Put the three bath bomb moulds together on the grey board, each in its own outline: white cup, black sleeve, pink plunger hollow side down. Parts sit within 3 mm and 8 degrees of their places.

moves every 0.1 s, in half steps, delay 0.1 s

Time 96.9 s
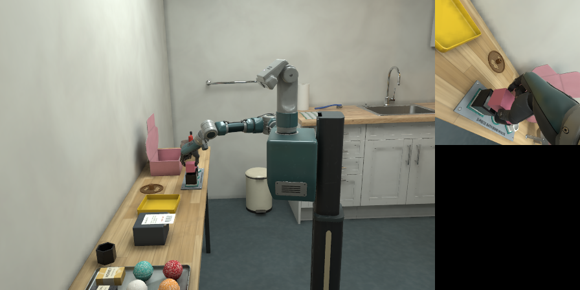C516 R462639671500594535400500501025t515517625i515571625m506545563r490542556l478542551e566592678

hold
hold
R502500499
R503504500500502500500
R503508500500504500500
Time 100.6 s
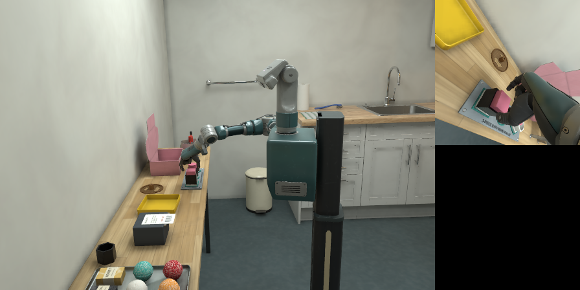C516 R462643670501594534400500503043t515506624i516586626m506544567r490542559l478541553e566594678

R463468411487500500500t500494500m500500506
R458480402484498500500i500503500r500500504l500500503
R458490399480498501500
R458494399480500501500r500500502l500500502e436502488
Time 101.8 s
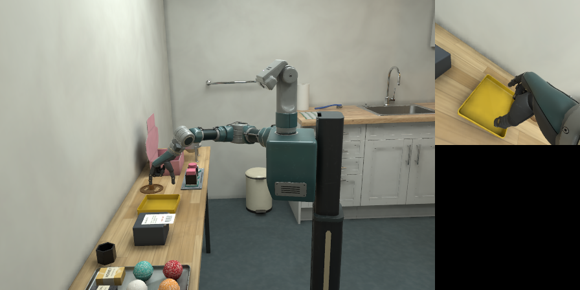C516 R436637608500600491400500501057t515498624i515596626m506544574r490541566l478539559e526599667

R457500401474500500500e446520459
R458502399474500500500e445522455
R458500402474498500500
R458502402474498500500
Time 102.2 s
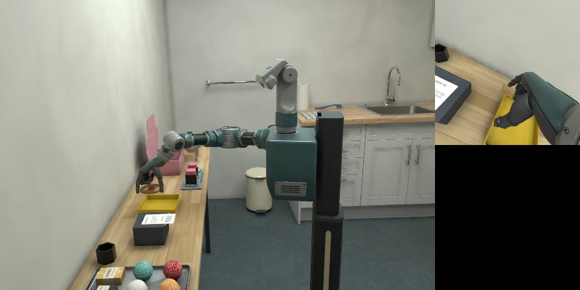C516 R426638587500596473400500500057t515498624i515596626m506544574r490541566l478539559e514603658

R457500401476498502500
R458502399476498502500
R458502399476500502500e455518439
R458504399477500501500
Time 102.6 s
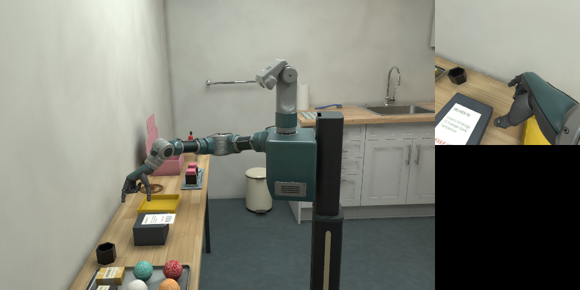C516 R417638566501590456400500498057t515498624i515596626m506544574r490541566l478539559e503608646

R457500401477500501500
R457504401480500501500
R460510401480500501500
R463516401483498501500
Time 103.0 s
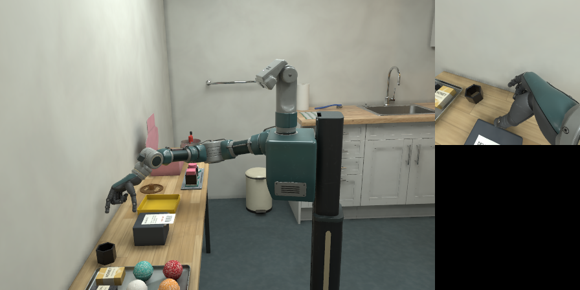C516 R408638545501582443400500498057t515498624i515596626m506544574r490541566l478539559e494611631

R466526409484500500500
R472534419487500500500e482518424
R484540443491500502500e491518448
R495538468
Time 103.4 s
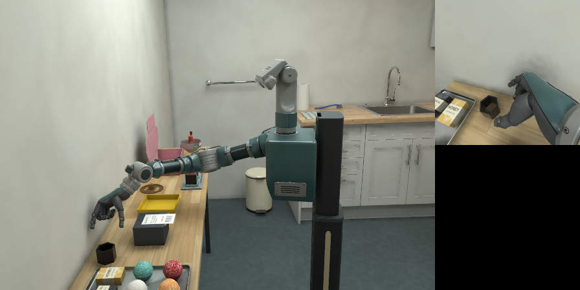C516 R401644526502575434400500497057t515498624i515596626m506544574r490541566l478539559e489616615

R501524489
hold
hold
hold
R502500499
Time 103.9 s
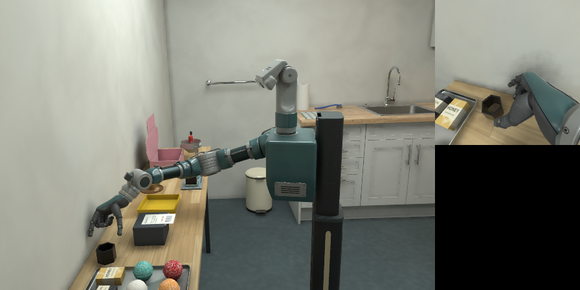C516 R400648524501575434400499497057t515498624i515596626m506544574r490541566l478539559e488618611

hold
R505506491t500505500i500496500
R508514478
R510524465
R511528460t500504500i500497500
R512530461t500504500i500497500
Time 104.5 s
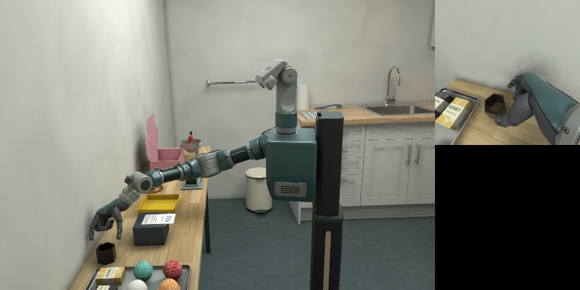C516 R402651519501575434400499497050t515503625i516592626m506544574r490541566l478539559e488620607

R509528467t500504500i500497500e497504474
R505524475t500504500i500497500e495496478
R502516483500500500500t500504500i500497500e496490485
R504508489t500504500i500497500e495492491
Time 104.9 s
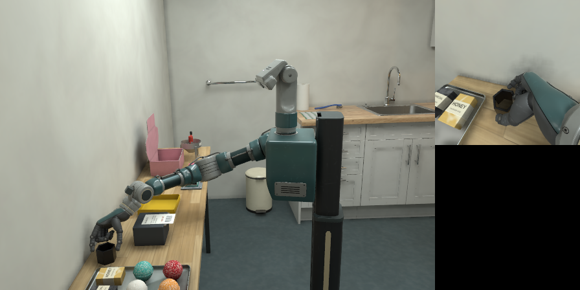C516 R403657513501575434400499497044t515507625i516589626m506544574r490541566l478539559e488621604

Rt500504500i500497500
Rt500504500i500497500
Ri499497500
Rt499498500i499497500
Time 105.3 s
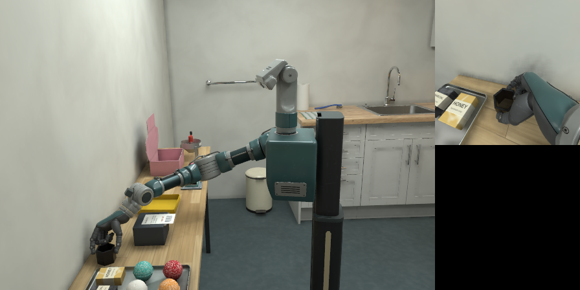C516 R403658512501575434400499497039t516511625i516585626m506544573r490541566l478539559e488620603

Ri500496500
Rt500498500
Ri500496500
Ri500495500
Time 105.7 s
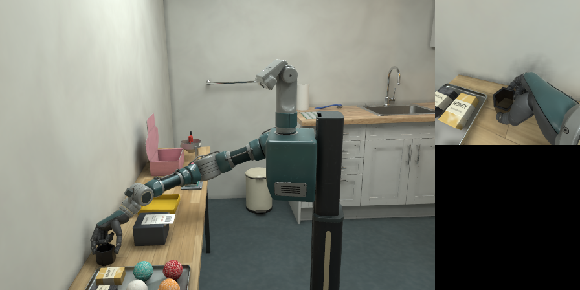C516 R403658512501575434400500497038t515509625i515581626m506544573r490541566l478539559e488620603

hold
Rt500504500i500496499
Rt500510499i501491498m500500499r500500498l501500498
Rt501517498i502485497m500500497r500500497
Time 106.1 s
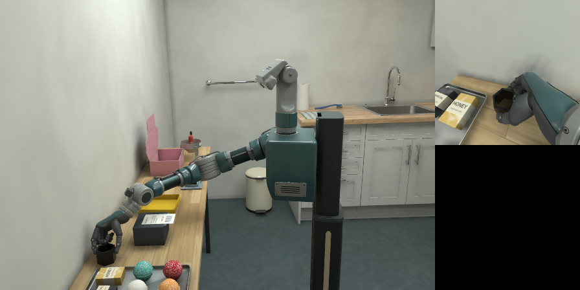C516 R403657512501575434400499497035t515510625i515578625m506544573r490541566l478539559e488620603

Rt501517498i502484497m500500497l501500497
Rt501519498i502482497m500500497r500500497
Ri501482497m500500497r500500497l500500498
Rm500500497l500500498
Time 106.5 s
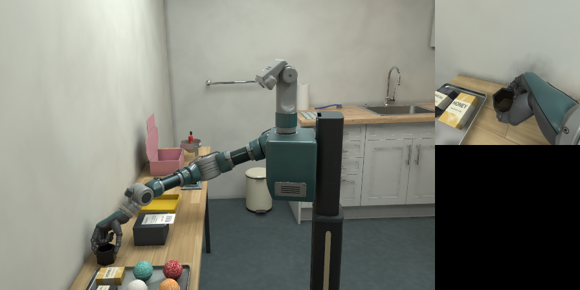C516 R403658512502575434400500497033t516512624i516577625m506544569r490541563l479539556e488620603

R502500499m500500497r500500497l500500498
hold
Rm500500497r500501497l500501498
R504486499e495486504
R509464498e490466513
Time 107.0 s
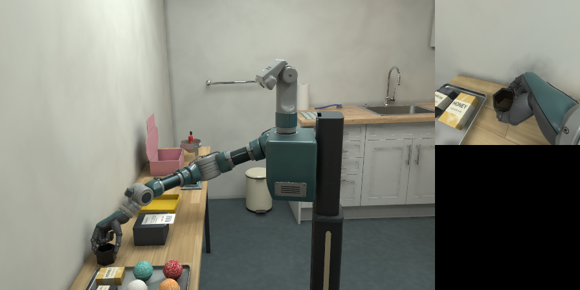C516 R403658512502575434400500497033t516512624i515576625m506544565r491541559l479540554e488620603

R524438498500502500500m500501498r499501498l500501498e491460530
R553426498500506500500e497470544
R578426498500510500500e505480553
R591430497500512500500e510488549
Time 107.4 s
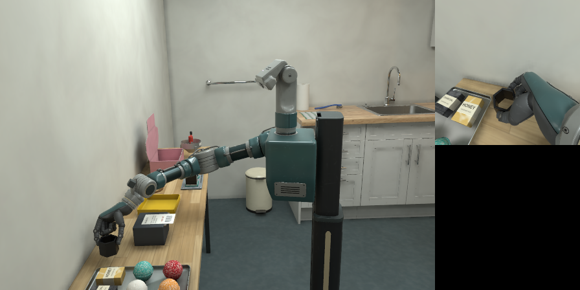C516 R408648512500575434400500499033t515512624i515576625m506545563r490542556l478541551e486613609

R596440496500512500500e509494539
R594448495500510500500e507494531
R581458495500508500500e504494520
R563470497500506500500e503496513
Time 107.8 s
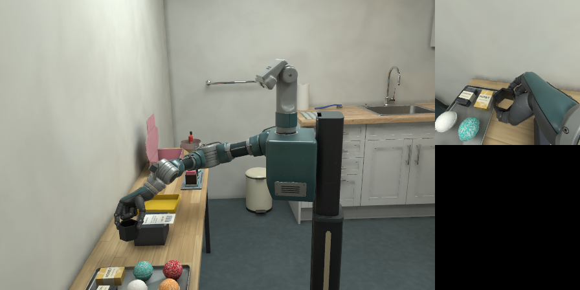C516 R427635512494575434400499508034t515512624i515576625m506545562r490542556l478541551e488611618

R540482498
hold
R505498496
hold
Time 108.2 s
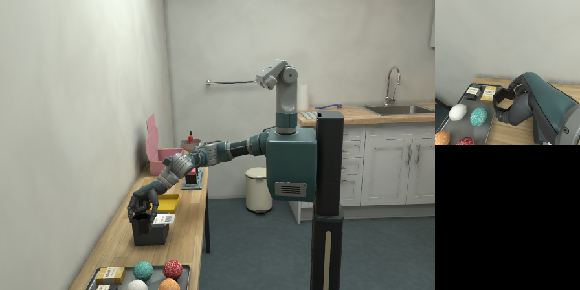C516 R436630512492575434401499511034t515512624i515576625m506545562r490542556l478541551e489611620

hold
hold
Rt499518498r500501500
R503500497
hold
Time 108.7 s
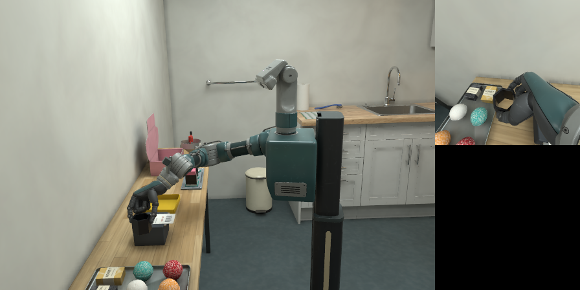C516 R436630512492575434401499511034t515512624i515576625m506545562r490542556l478541551e489611620

hold
Rt502518498
hold
hold
B501498500
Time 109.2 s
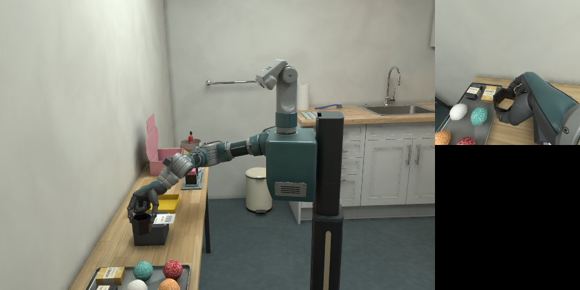C516 R436631512492575434401499511034t514512624i515576625m506545562r490543556l478541551e489611620

B501493500
B503487500
B504482500
B505477500
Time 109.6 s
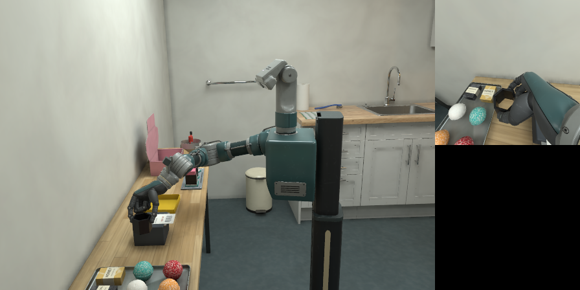C516 R436631514492575434401499511034t514512624i515576625m506545562r490543556l478541551e489611622

B506472500
B507468499
B508463499
B509459499
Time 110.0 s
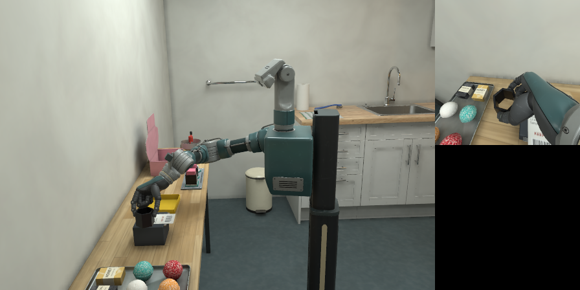C516 R436631525492575434401499511034t514512624i515576625m506545562r490543556l478541551e489611634

Rt503519498 B510455500
B510452500
B511448500
B512445499
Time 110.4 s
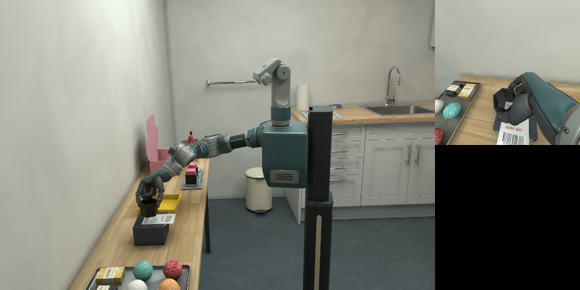C516 R436631544492575434401499511033t515512625i515577625m506545562r490543556l478541551e489611653

B513442499
B513440499
B513438500
B513436500
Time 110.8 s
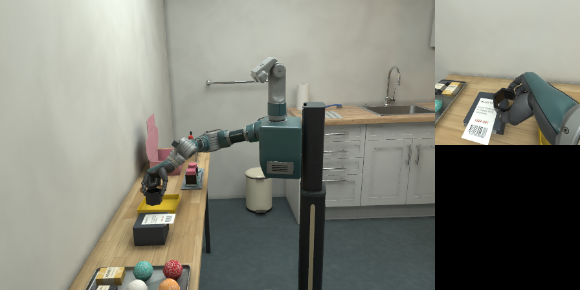C516 R436631573492575434401499511033t516512625i515577625m506545562r490543556l478541551e490611684

B514434500
B514433499
Rt500518497 B514433499
B514434499
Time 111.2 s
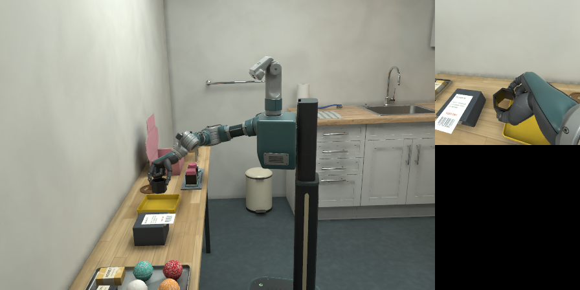C516 R437631598492575434401499511033t516512625i515577625m506545562r490543556l478541551e490611705

B515434500
B515435500
B514435500
B513437499
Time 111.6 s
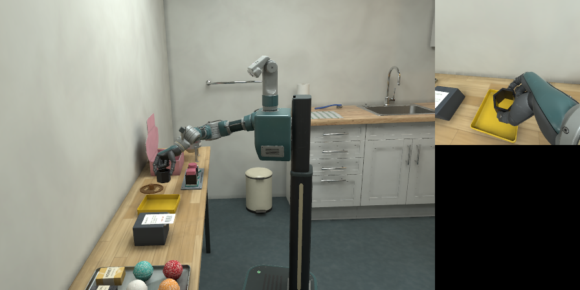C516 R438631626492575434401499511033t515512624i515577625m506545562r490543556l478541551e491611734

B513439499
B513442499
B512444499
B511447500
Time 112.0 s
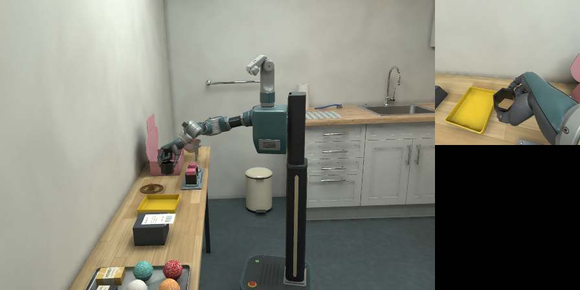C516 R438630653492575434401499512033t515512624i515577625m506545562r490543556l478541551e492611761

B511450500
B510454500
B509458499
B508463499
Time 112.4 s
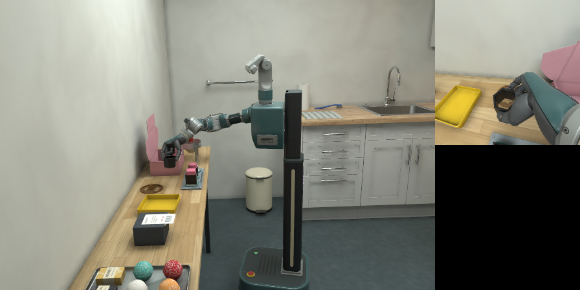C516 R438630675492575434401499512033t515512624i515577625m506545562r490543556l478541551e492611782

B507467500
B506472500
B505476500
B504481500
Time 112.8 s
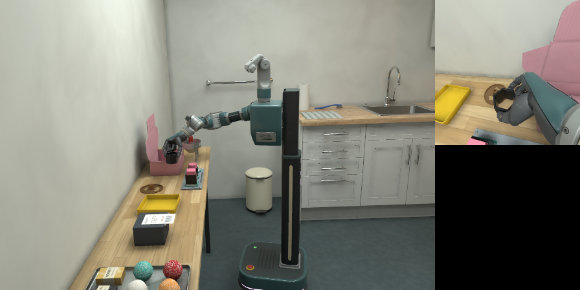C516 R439631690492575434401499512033t515512624i515577625m506545562r490543556l478541551e493611797

B503486500
B502492500
hold
hold
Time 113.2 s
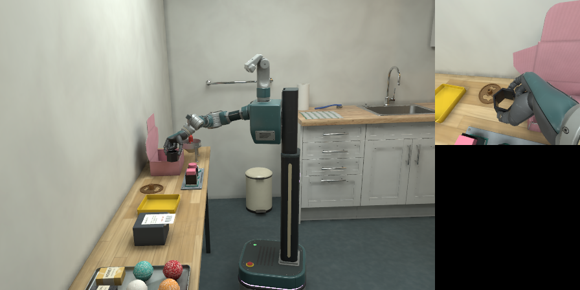C516 R439630696492575434401499512033t515512624i515577625m506545562r490543556l478541551e493611804

hold
hold
hold
R505486503500502500500
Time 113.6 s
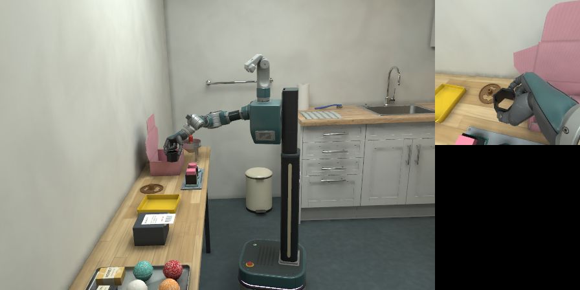C516 R439631696492575434401499512033t515512624i515577625m506545562r490543556l478541551e493611803

R512476508500506500500
R533478527500514500500
R554494546500522500500
R569508562500528500500e522514542
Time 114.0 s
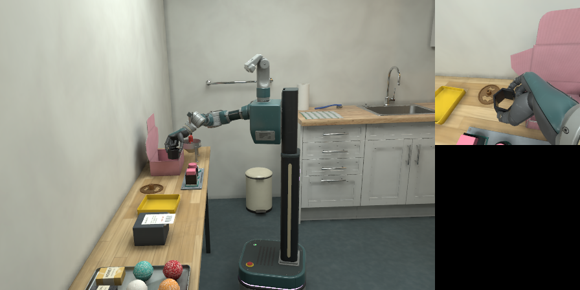C516 R442627699488575434401499517033t515512624i515577625m506545562r490543556l478541551e493610805

R575520565500530500500e524516542
R575532565502532499500
R571542561502532499500
R558552548502528499500
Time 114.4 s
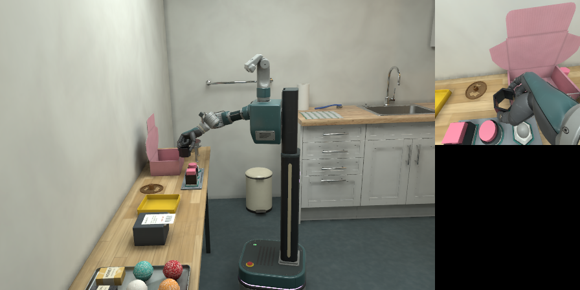C516 R456630713475574438407499537033t515512624i515577625m506545562r490543556l478541551e498614814

R542560535502522499500
R522558518502512499500t502518498e519530510
R509546505e514518507
R503526497
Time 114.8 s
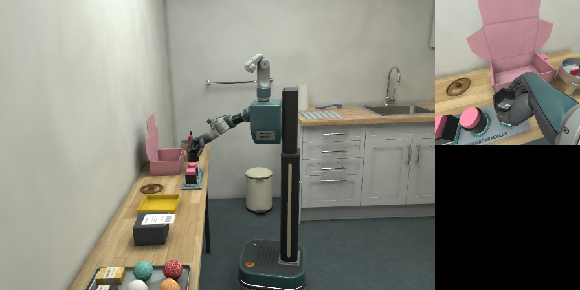C516 R464643721465575443414500552033t515512624i515577625m506545562r490543556l478541551e504623817

hold
hold
hold
R502500499
R503502497
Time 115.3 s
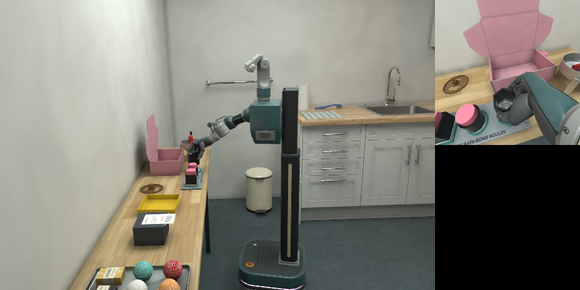C516 R464645721466575443414500551033t515512624i515577625m506545562r490543556l478541551e504624817

R505506496
R505508496
R503510497
R500510497
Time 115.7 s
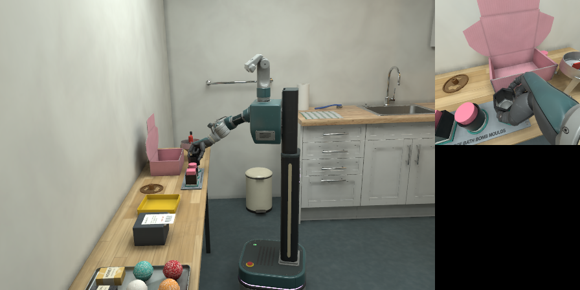C516 R465646721466575443414500551033t515512624i515577625m506545562r490543556l478541551e505624817

R500510497
R502510499
R502510499
R502510499
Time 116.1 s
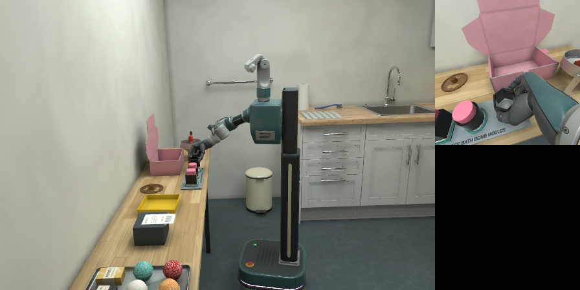C516 R465649721466575443414500551033t515512624i515577625m506545562r490543556l478541551e505626817

R500510497
R500510497
R502510499
R502510499
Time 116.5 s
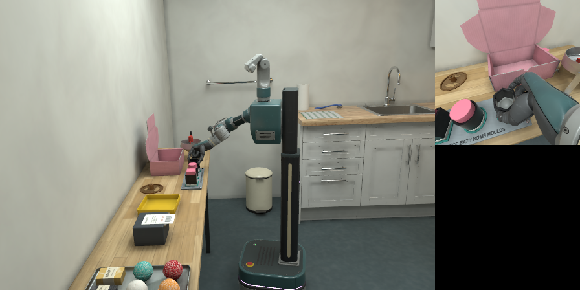C516 R465651721466575443414500551033t515512624i515577625m506545562r490543556l478541551e506627817

R502510499
R502508499e500498503
R502506499
R500506497
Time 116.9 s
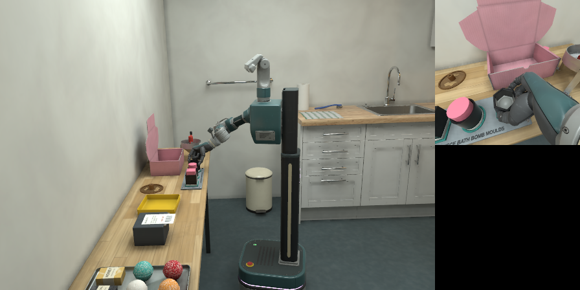C516 R465653721466575443414500551033t515512624i515577625m506545562r490543556l478541551e506628817

R502506496
R503506497
R503506497
hold
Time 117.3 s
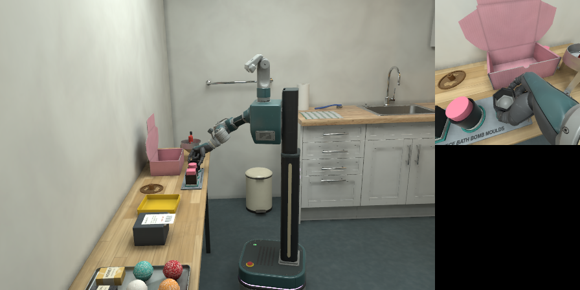C516 R465653721465575443414500551033t516512624i515577625m506545562r490543556l478541551e507628817

R500500497
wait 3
Rt499518498
hold
Rt500509499i501491499
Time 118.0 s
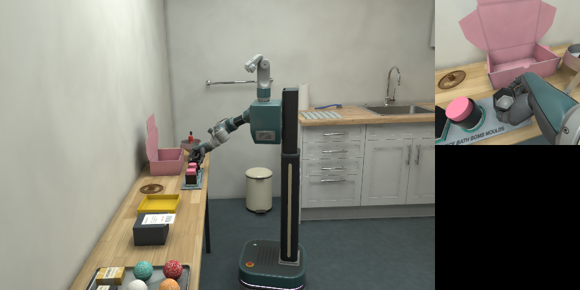C516 R465653721466575443414500551034t516512624i515576625m506545562r490543556l478541551e507628817

R502502496t501500500i500500501
R503504497t501499500i500501500
Rt500498500i500501500
Rt500498500i500501499
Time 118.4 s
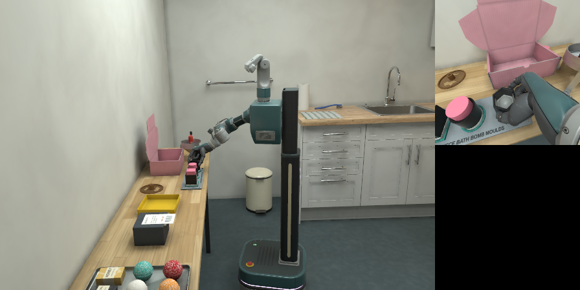C516 R465654721466575443414500551036t516510624i515578626m506545562r490543556l478541551e507628817

R500498497t500498500i500502500
R502482499t499493500i500510500m500499504r500500503l500500502
R504456502t499493500i500511500m500499506r500499504l500499503
R505428506t499496500m500500506r500498507l501498506e484464506
